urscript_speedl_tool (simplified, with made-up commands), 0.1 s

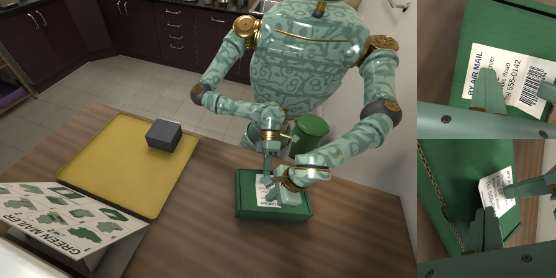R 213 602 339, -5 67 -74, -4 -75 -66, 0. L 211 611 260, -24 97 4, 7 -2 100, 0. Base. Camera 702, 1 77 64, 100 -2 0

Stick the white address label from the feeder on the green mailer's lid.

right: speedl(in_tool([0.000, 0.000, 0.000, 0.00, 0.00, 0.00]), a=5)
right: rq_move(255)
left: speedl(in_tool([-0.016, 0.070, 0.027, 0.00, 0.00, 0.00]), a=5)
left: rq_move(255)
set_base([0.000, 0.000, 0.00])
